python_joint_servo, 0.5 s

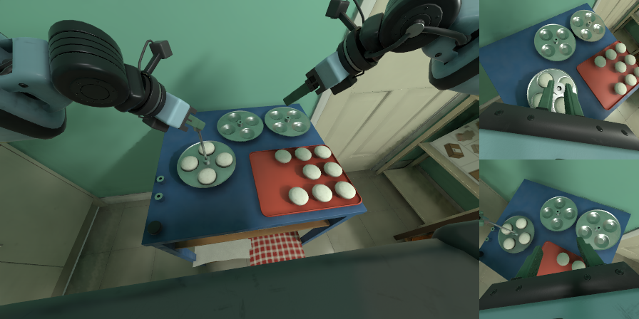R joints 136 58 -89 114 -89 65 -159, 555 -201 1035, 47 37 -80, 62 -79 0, 66. L joints 131 39 -89 117 79 -63 39, 527 57 995, 43 -42 -80, -70 -72 0, 20. Torso joints 356. Base. Camera 206 -10 1250, 60 -8 -79, -13 -99 0
right.servo_j([2.373, 1.005, -1.545, 1.985, -1.559, 1.133, -2.777])
right.gripper.move(0.066)
left.servo_j([2.289, 0.680, -1.551, 2.038, 1.375, -1.103, 0.673])
left.gripper.move(0.020)
torso.move(0.356)
base.move(0.000, 0.000, 0.000)

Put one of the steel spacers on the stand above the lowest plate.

left.servo_j([2.268, 0.683, -1.561, 2.048, 1.344, -1.091, 0.684])
left.gripper.move(0.000)
